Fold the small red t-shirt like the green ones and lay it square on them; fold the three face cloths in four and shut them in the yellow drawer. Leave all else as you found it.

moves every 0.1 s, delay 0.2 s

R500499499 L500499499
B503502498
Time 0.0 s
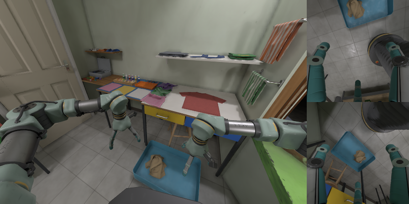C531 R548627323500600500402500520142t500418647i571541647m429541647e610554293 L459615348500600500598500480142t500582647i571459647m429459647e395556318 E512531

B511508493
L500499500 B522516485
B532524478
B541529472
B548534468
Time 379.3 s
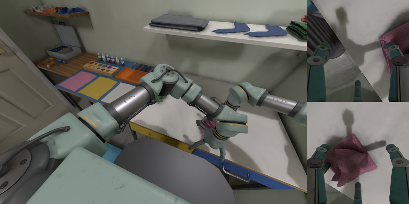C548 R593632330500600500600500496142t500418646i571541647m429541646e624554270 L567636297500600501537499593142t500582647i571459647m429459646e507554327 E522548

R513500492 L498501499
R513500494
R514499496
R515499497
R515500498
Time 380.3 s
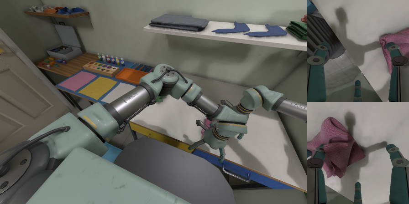C548 R606633326500600500600500496142t500417646i571541647m429541646e629554263 L567636297501600502537498593142t500582647i571459647m429459646e507555327 E522548

R514499501t500501500
R514499501t500499500
R515499501
R515499501
R515499502
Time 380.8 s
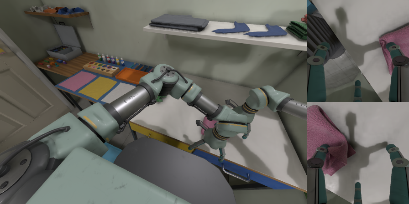C548 R613634327500600500600500496142t500418647i571541647m429541646e630554261 L567636297501600502537498593142t500582646i571459647m429459646e507555327 E522548

R514499502t500501500
R513500501
R511500501
R508499500t500501500
R505499501
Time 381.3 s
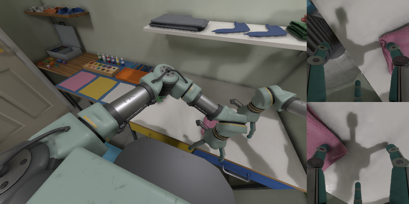C548 R620634328500600500600500496142t500417646i571541647m429541646e630554261 L567636297501600502537498593142t500582646i571459647m429459646e507555327 E522548

Rt500502501
R500499500
hold
hold
R499492499 L497493499t500490501i493504500m508504500
R499486499 L496486500t500487500i490506500m511506500
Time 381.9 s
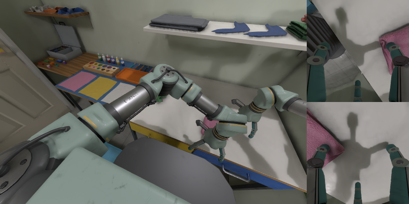C548 R623634328500600500600500496142t500418647i571541647m429541646e630555261 L567636297501600502537498593142t500582646i571459647m429459646e507555327 E522548

R498479500 L492479503i491506500m510506500
R496477500 L489475507t500491500i491505500m509506500
R494478500t500499500 L486476512t500494500i491505500m510506500
R493481501500501501500 L484479515t500495500i491505500m509505500
R492486501500502502500 L481485520501501499500t500495500i497502500m504502500
